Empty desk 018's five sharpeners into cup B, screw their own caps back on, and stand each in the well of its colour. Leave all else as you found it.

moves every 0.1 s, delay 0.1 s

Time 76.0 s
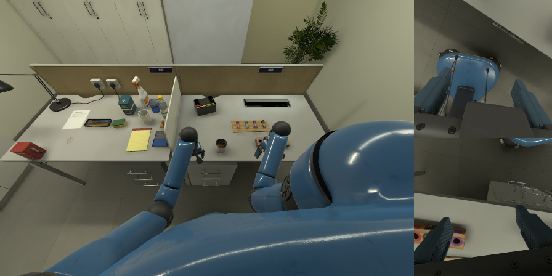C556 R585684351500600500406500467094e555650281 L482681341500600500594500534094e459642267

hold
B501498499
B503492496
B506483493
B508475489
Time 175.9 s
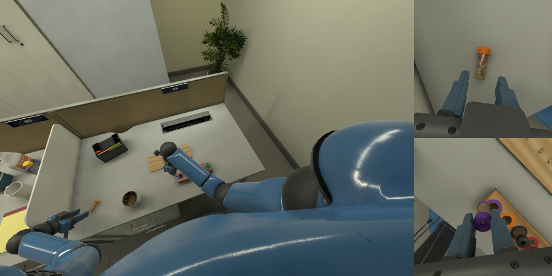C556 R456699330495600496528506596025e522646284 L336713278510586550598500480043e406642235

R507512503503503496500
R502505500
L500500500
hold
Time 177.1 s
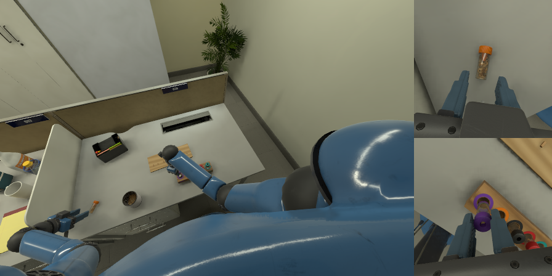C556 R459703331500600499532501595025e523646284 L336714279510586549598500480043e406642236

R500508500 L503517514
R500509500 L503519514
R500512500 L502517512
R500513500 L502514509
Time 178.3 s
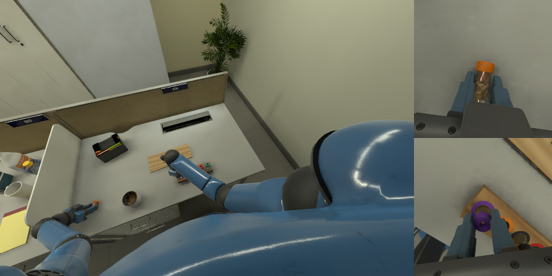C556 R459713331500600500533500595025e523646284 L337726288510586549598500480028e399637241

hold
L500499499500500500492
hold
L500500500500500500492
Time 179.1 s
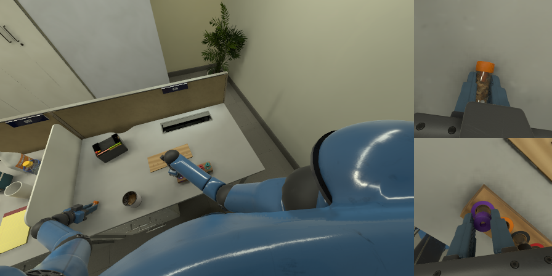C556 R459713331500600500533500595025e523646284 L337726288510586549598500480022e399637241

hold
R500500500500500500510 L501491500501500500500
L504480501503501499500
L517469503512504498500
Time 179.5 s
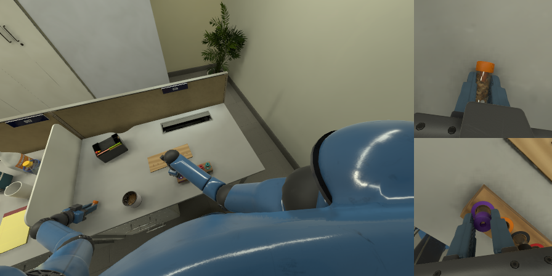C556 R459713331500600500533500595025e523646284 L338724288511586550598500480022e401638241

L533461506523507497500
L547461506528508497500
R501498499 L556466506529509497500
R501492500 L562472506529509496500
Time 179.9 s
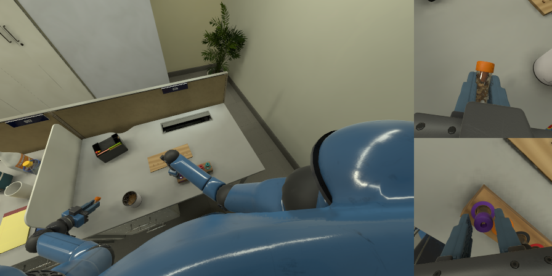C556 R459713331500600500533500595035e523646284 L354708290519565574596504471022e415646235

R499485499499500501500 L563477506529509496500
R491476496495499505500 L562482505529509497500
R482468491490499508500 L559485504527508497500
R469465485487499511500 L545490502521506497500
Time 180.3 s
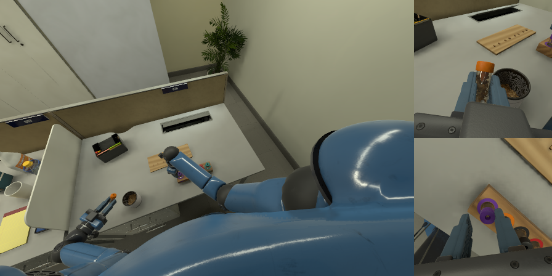C556 R457704330495600495532507595035e523646284 L381698292533528590591515462022e433651230

R458466480486499512500 L528495501514505498500
R452469478487499511500 L514498500507503499500
R450473477488499511500
R449477475489499510500
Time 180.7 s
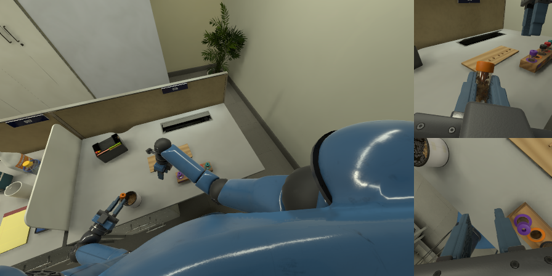C556 R438690321478594475527530591035e516643288 L392696293539511592590519460022e439651230

R448480475490499509500
R448484474491499508500 L500500500
R448488474493500507500
R450494473494500506500
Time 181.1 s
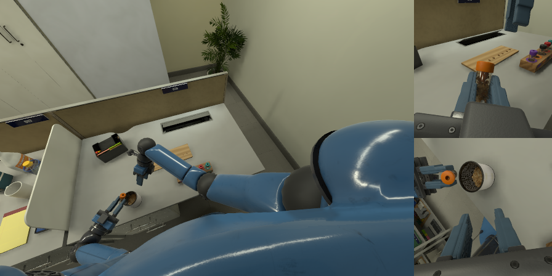C556 R415682309467586461521546586035e504636291 L392696293539511592590519460022e439651230

R455501474495500505500
R468507480497500503500
R483509488498500502500
R494507495
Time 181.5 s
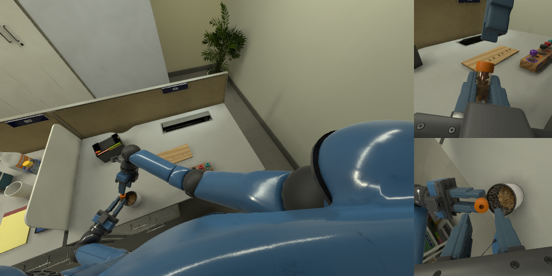C556 R398683300463581456517553583035e493627292 L392696293539511592590519460022e439651230

R499503499
hold
hold
hold
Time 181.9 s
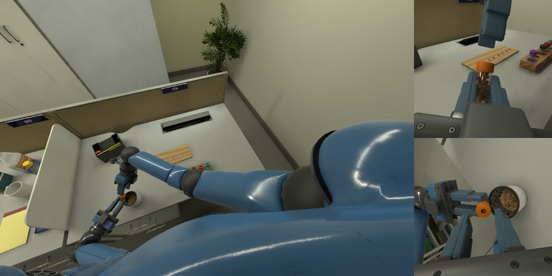C556 R397684299462581455517554582035e491626291 L392696293539511592590519460022e438651230

hold
hold
hold
hold
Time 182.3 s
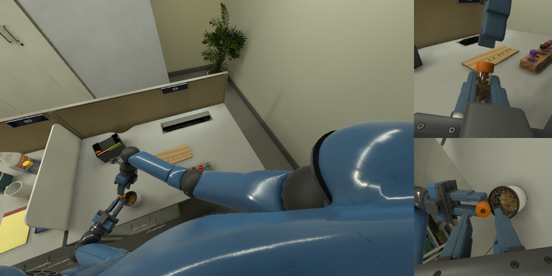C556 R397684299462581455517554583035e491626292 L392696293539511592590519460022e439651230

R498506497499502499500
R495511493499503498500
R493513492499503498500
R493514493499503498500
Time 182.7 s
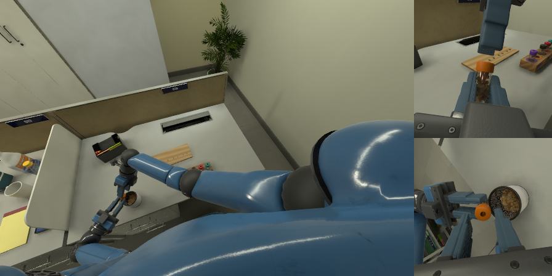C556 R395687297462581455521554581035e490625291 L392696293539511592590519460022e439651230

R495512493
R496508494499500500492
R499505497
hold
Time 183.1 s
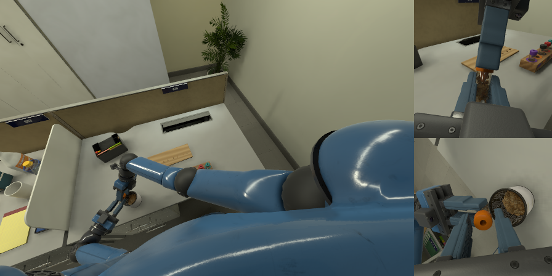C556 R393692294463581455523555580035e486621291 L392696293539511592590519460022e439651230

hold
R500499500501500500492
hold
R500500500
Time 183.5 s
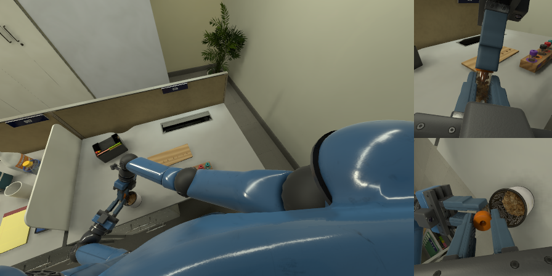C556 R393692294462581455523555580026e486621291 L392696293539510592590519460022e439651230

hold
R500500500500500500492
hold
hold
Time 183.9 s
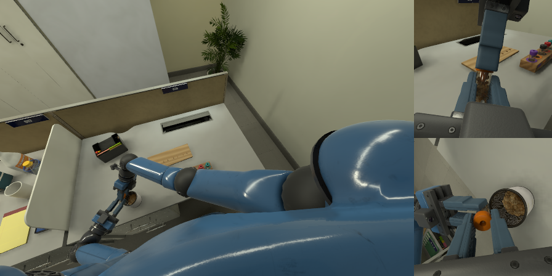C556 R393692294462581455523555580025e486621291 L392696293539511592590519460022e439651230

hold
hold
hold
hold
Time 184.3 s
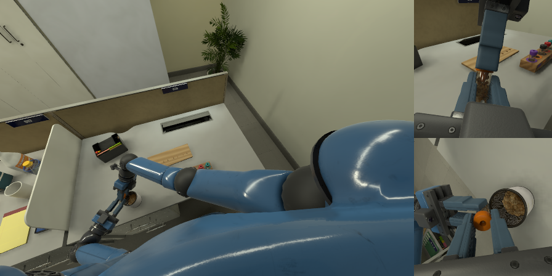C556 R393692294462581455523555580025e486621291 L392696293538511592590519460022e439651230

R500500500505490506500
R501500500511478512500
R501500500516465519500
R501499500520456524500
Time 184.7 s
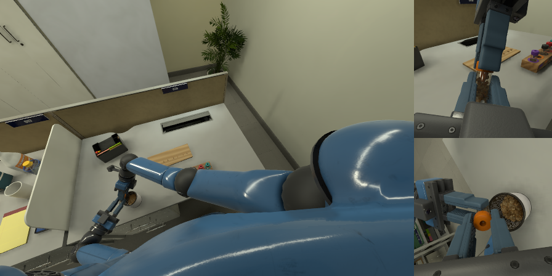C556 R393692294462581455498548588025e486622291 L392696293537510592590521461022e439651230

R500499501522453526500
R500500501522453527500
R500500500522454526500
R500499500522454526500
